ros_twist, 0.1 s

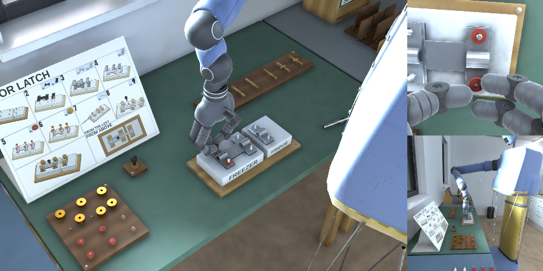R 535 -113 73, 0 0 -100, 34 94 0, 3, tips 0 -15 159, 15 15 161, -15 6 158. Base. Camera 48 766 1111, 36 -61 -71, -86 -52 1

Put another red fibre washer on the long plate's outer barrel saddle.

twist: {linear: {x: 0.000, y: 0.004, z: -0.022}, angular: {x: 0.00, y: 0.00, z: 0.00}}
gripper: {position: 0.000}
thumb: {thumb_x: 0.000, thumb_y: 0.000, thumb_z: 0.000}
index: {index_x: 0.000, index_y: 0.000, index_z: 0.000}
middle: {middle_x: 0.000, middle_y: 0.000, middle_z: 0.000}
cmd_vel: {linear: {x: 0.000, y: 0.000}, angular: {z: 0.00}}
